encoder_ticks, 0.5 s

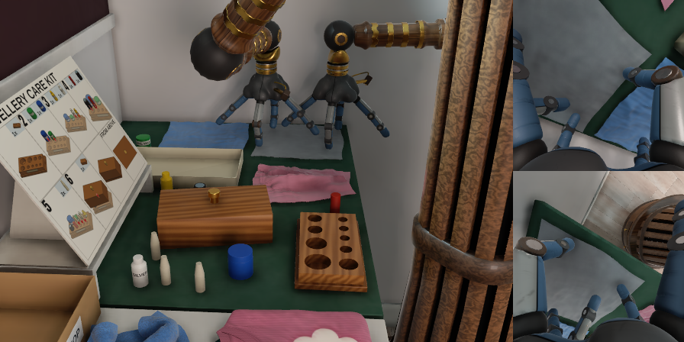R joints 56 43 -107 105 41 -90 -72, 535 -138 30, 0 0 -100, -63 78 0, 123, tips 0 -72 179, 146 0 157, 0 71 179, -146 0 157. L joints 22 44 -81 78 43 -87 1, 661 12 29, 0 0 -100, -63 78 0, 123, tips 0 72 179, 146 0 157, 0 -71 179, -146 0 158. Torso joints 505. Base. Camera -606 883 652, 75 -49 -44, -55 -83 -1
2685,2540,831,3242,2509,1027,1225,123,0,-72,179,146,0,157,0,71,179,-146,0,157,2301,2544,1130,2932,2535,1053,2064,123,0,72,179,146,0,157,0,-71,179,-146,0,158,505,0,0,2048

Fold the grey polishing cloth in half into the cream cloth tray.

2686,2541,831,3232,2509,1036,1217,123,0,-71,179,145,0,158,0,71,179,-146,0,157,2290,2544,1135,2918,2534,1064,2064,124,0,72,179,147,0,157,0,-72,179,-146,0,158,505,0,0,2048
